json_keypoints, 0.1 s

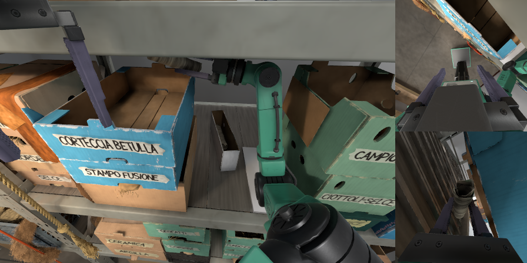R 517 -325 1458, 82 56 8, -20 42 -88, 35. L 330 -29 1472, 0 0 -100, 0 -100 0, 80. Camera 120 -57 1583, 61 -50 -62, -64 -77 0
{"right": {"points": [418.3, -392.0, 1449.3, 522.8, -336.3, 1482.9, 511.5, -313.0, 1433.8]}, "left": {"points": [330.2, -29.5, 1591.6, 329.8, -79.3, 1471.5, 329.8, 20.7, 1471.6]}}

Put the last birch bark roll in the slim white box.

{"right": {"points": [410.6, -407.1, 1438.9, 516.5, -359.2, 1478.0, 513.0, -340.1, 1431.1]}, "left": {"points": [330.1, -29.5, 1591.5, 329.9, -79.4, 1471.5, 329.9, 20.6, 1471.5]}}
